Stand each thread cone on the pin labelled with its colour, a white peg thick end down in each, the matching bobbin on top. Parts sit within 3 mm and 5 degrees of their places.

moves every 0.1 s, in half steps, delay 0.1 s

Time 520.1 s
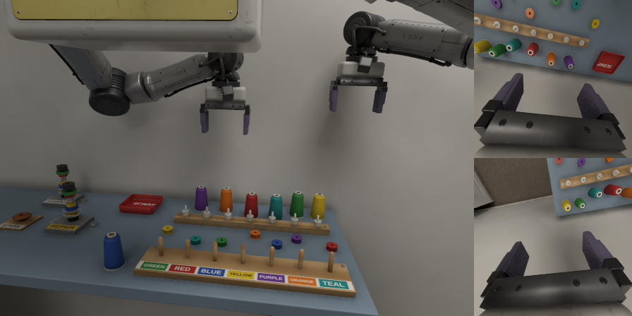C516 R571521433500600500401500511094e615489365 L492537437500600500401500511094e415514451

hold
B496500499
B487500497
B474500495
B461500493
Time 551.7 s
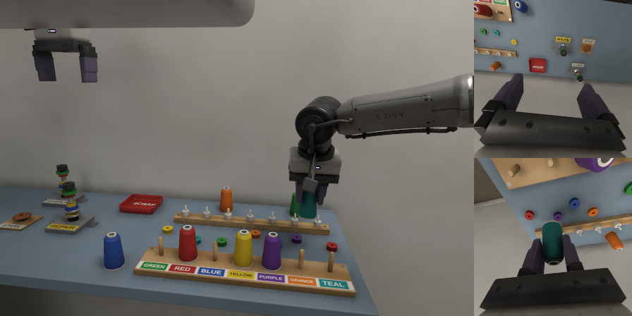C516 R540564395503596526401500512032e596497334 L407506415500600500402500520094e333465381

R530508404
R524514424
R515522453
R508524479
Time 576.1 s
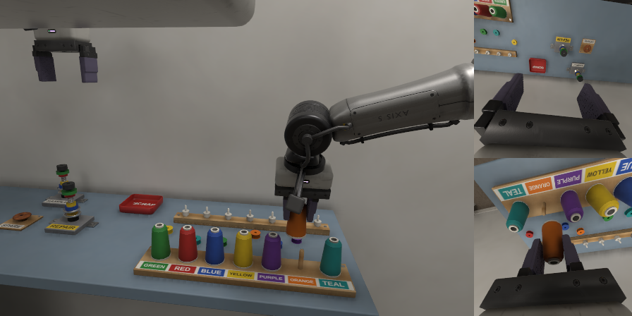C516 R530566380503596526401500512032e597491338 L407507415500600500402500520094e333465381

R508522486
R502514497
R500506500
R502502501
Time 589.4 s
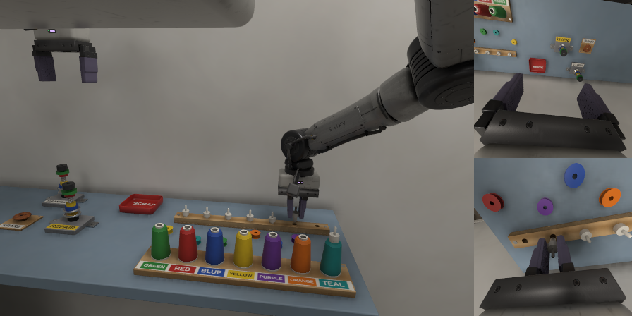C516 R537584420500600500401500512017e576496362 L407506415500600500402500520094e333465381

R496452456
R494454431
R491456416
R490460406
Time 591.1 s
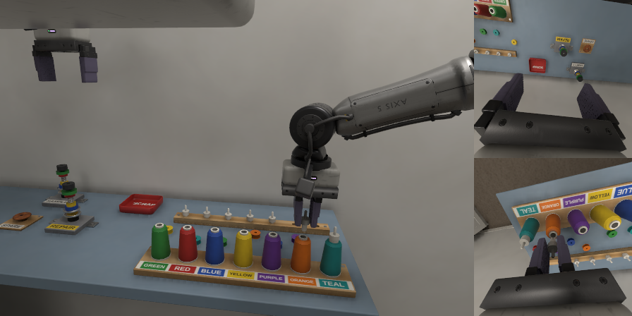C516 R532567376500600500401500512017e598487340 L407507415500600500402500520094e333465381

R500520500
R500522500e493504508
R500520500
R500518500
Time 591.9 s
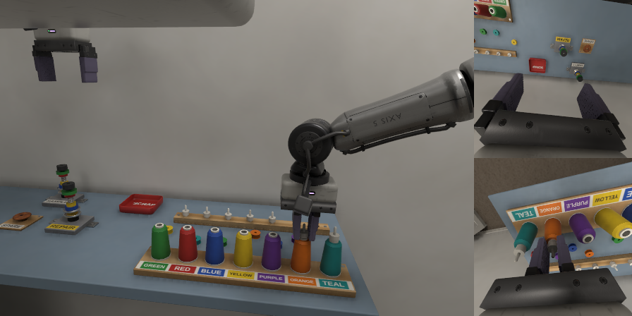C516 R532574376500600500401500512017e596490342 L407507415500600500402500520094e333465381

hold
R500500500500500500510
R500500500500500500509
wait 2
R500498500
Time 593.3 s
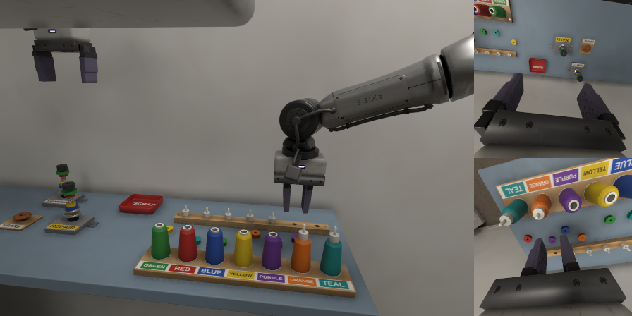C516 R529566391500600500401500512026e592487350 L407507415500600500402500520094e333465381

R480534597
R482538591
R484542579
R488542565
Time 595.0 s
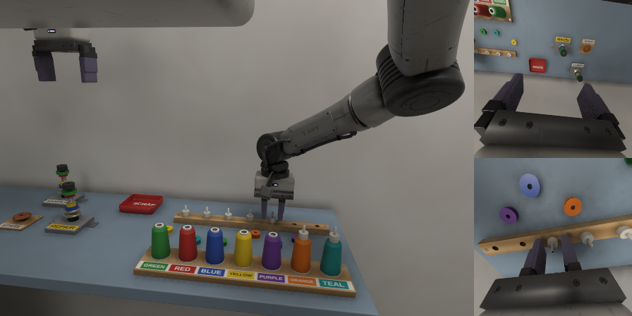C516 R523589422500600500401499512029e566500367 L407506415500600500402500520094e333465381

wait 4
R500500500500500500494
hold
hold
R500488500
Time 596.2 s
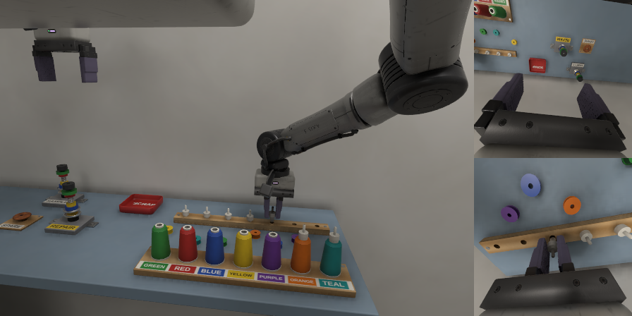C516 R523585422500600501401499512017e568498367 L407506415500600500402500520094e333465381

R496454456
R494454431
R492454414
R490458406
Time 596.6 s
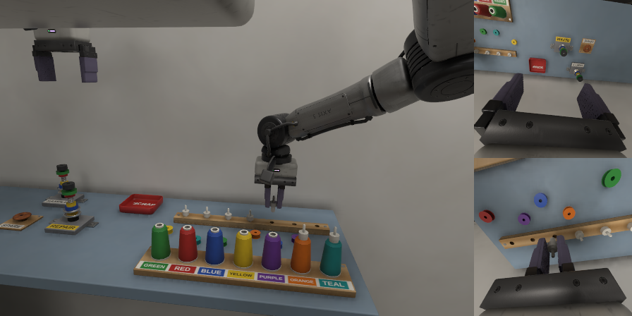C516 R522575413500600501401500512017e577493363 L407506415500600500402500520094e333465381

R489464403
R489470403
R490476406
R490484418
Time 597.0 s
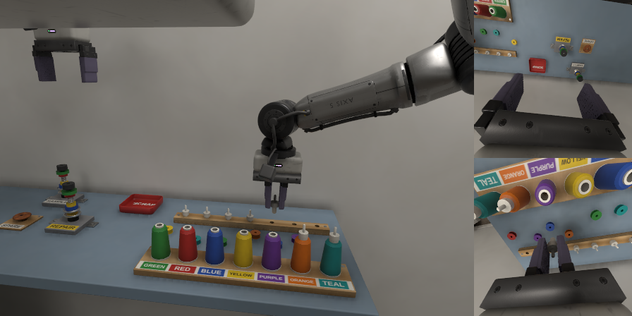C516 R520566393500600501401499512017e586490355 L407506415500600500402500520094e333465381

R492494438
R494508462
R498516483
R499512497
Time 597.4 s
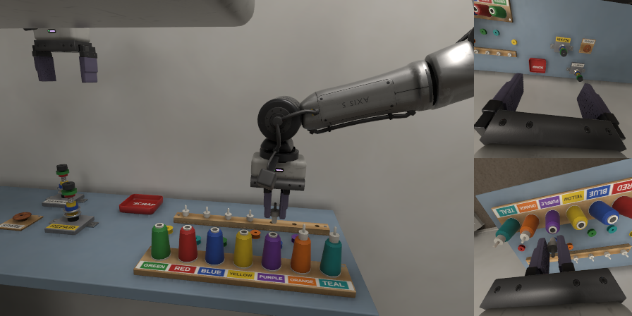C516 R518565379500600501401499512017e590491350 L407507415500600500402500520094e333465381

R499506502
hold
hold
hold
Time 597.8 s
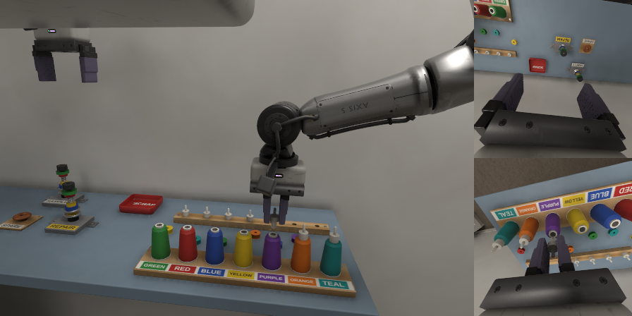C516 R518567378499600501401499512017e589492350 L407506415500600500402500520094e333465381

R501510498
R499520497
R499522497
R500518500
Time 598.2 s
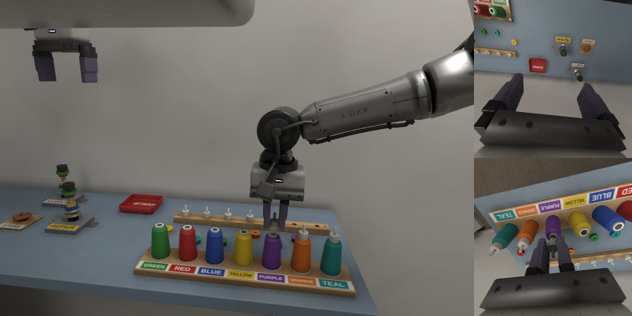C516 R518570378499600501401499512017e589493350 L407507415500600500402500520094e333465381

R501518503
R500518500
R498514499
R500508500
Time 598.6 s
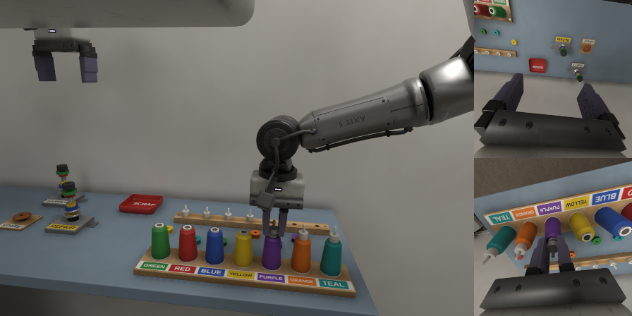C516 R518573378499600501401499512017e588495350 L407506415500600500402500520094e333465381

R500504500
hold
hold
R500500500498500499510
R500500500498500499509
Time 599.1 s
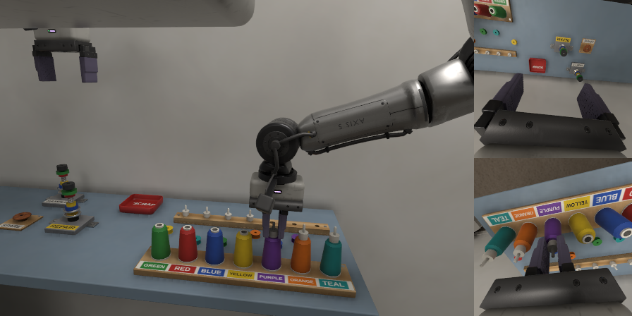C516 R518574378500600501401499512017e588495350 L407507415500600500402500520094e333465381

hold
hold
hold
hold
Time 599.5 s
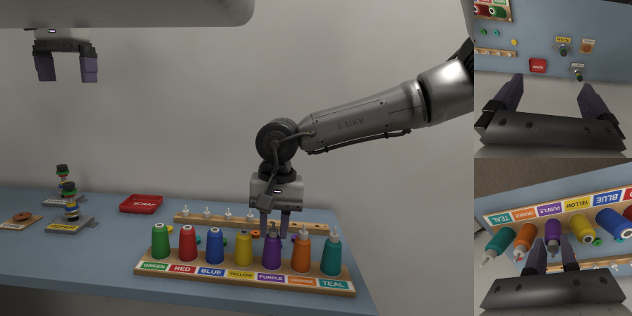C516 R518574378500600500401500512026e587495350 L407507415500600500402500520094e333465381

R500492500
R499480502
R497472517
R493472540
R487480566
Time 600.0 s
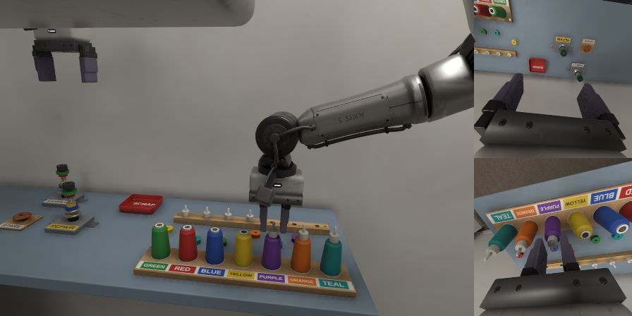C516 R518571379500600500401500512026e588494351 L407507415500600500402500520094e333465381

R482496587
R480508595500500500503
R479516596
R480524597
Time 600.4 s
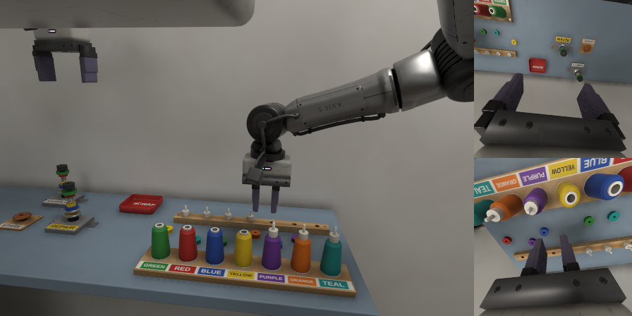C516 R514569396500600500401500512026e581493360 L407507415500600500402500520094e333465381

R481530596
R483532585
R485534570500498500500
R490534550
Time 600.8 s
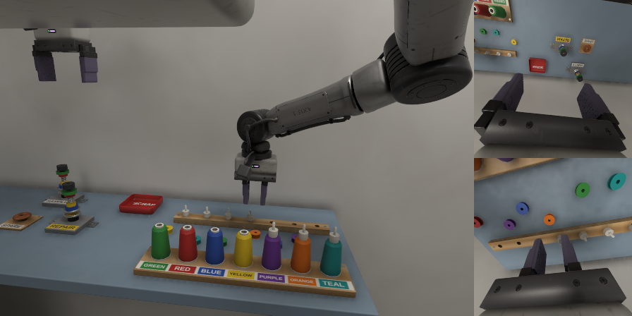C516 R511574415500600500401500512029e568495369 L407506415500600500402500520094e333465381

R494530526
R499520509
hold
R500502500
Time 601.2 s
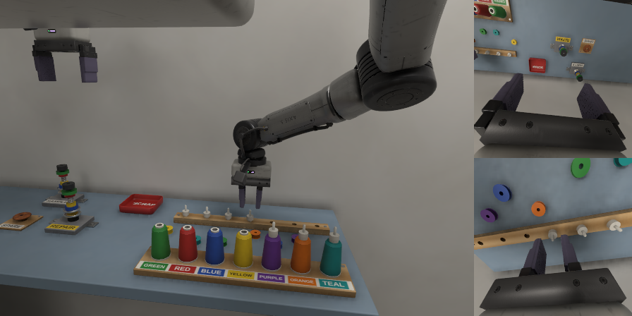C516 R509581424500600499401500512029e560498372 L407506415500600500402500520094e333465381

hold
hold
R501516498
R500532500501502498500
R500538500
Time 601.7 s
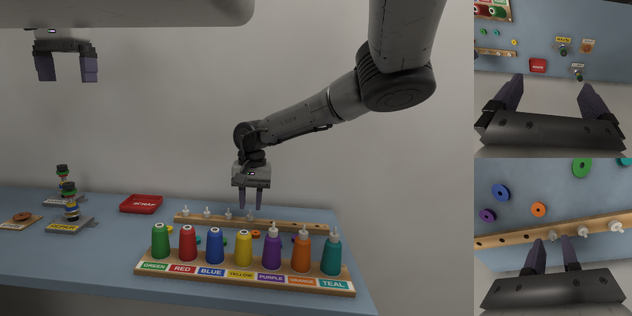C516 R509582424500600499401500511029e559499371 L407506415500600500402500520094e333465381

R500534500500500500483
R501522498
R500512500
hold
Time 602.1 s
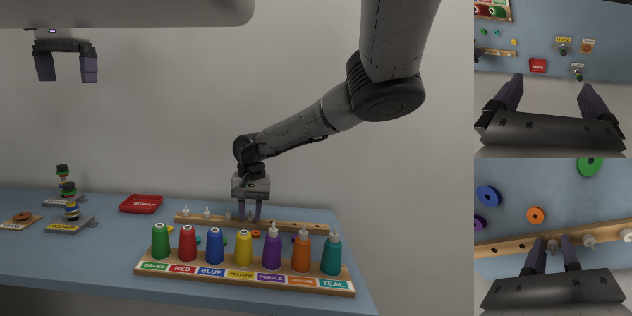C516 R509589424500600500401500512024e556502371 L407507415500600500402500520094e333465381

R500502500
hold
R501502498500500500494
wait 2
R501490498
R501476498
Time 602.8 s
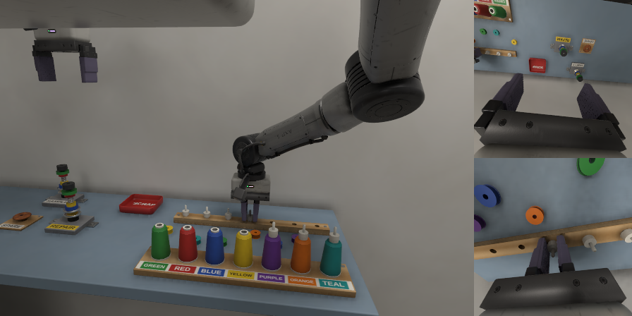C516 R509590424500600500401500512017e556503371 L407507415500600500402500520094e333465381

R500462500
R499456497
R497452477
R496452456
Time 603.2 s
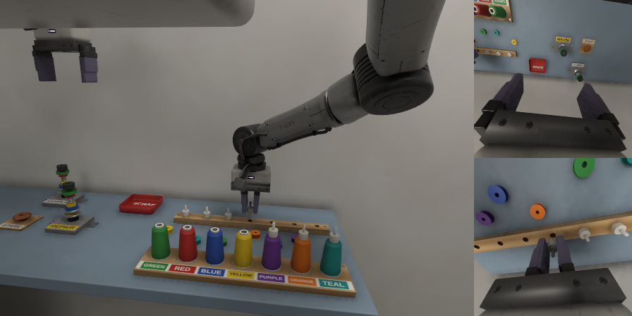C516 R509583423500600500401500512017e560499371 L407506415500600500402500520094e333465381

R494454431
R489458415
R490460406
R489464403
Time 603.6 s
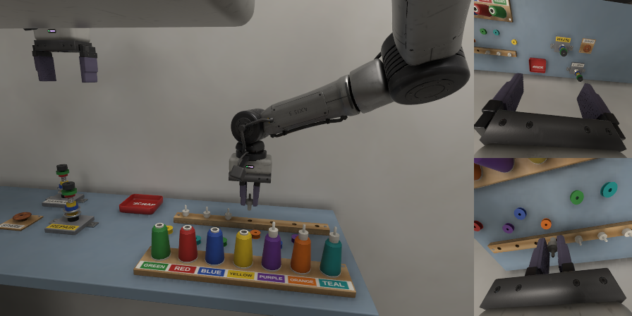C516 R507573410500600500401500512017e570495368 L407506415500600500402500520094e333465381

R489468403
R488476405
R491486421
R492496438
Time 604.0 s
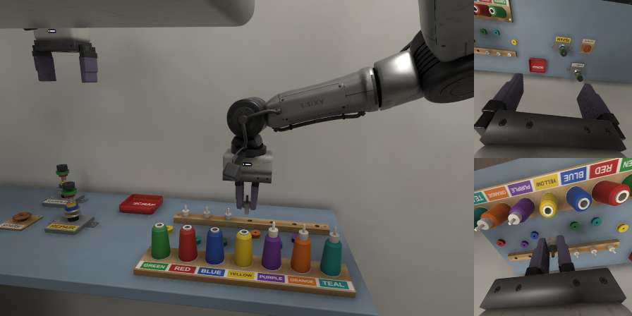C516 R505565389500600500401500512017e578494362 L407506415500600500402500520094e333465381

R494506462
R498514483
R500512496
R500508500
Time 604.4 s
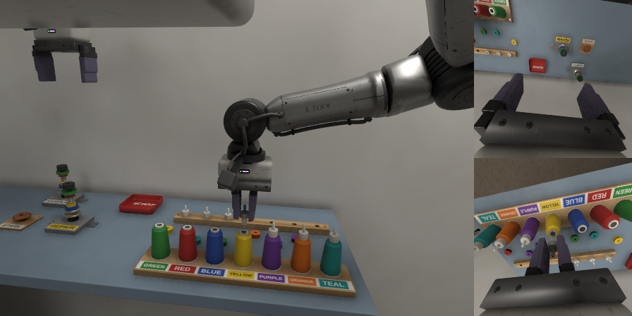C516 R504566380500600500401500512017e579496359 L407507415500600500402500520094e333465381

hold
hold
hold
R500506500
R499514502
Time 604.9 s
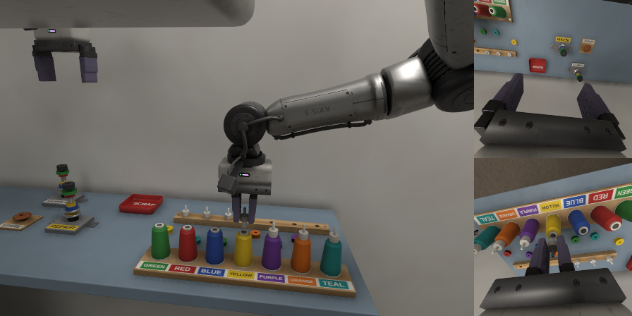C516 R504567380500600500401500512017e579496359 L407507415500600500402500520094e333465381

R499518502
R500518500
R500518500
R500518500
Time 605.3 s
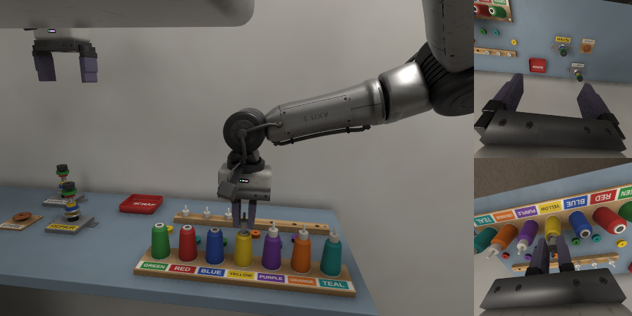C516 R504571380500600500401500512017e578498359 L407506415500600500402500520094e333465381

R500514500
R500508500
R500504500
hold
